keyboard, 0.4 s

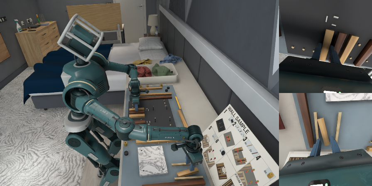R 208 784 570, 0 100 0, -26 0 97, 30. L -63 806 1081, 0 100 0, 3 0 -100, 27. Base. Camera 858, -3 53 85, 100 5 0

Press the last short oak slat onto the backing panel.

R> d6 f32 w1 L> a1 r46 w36
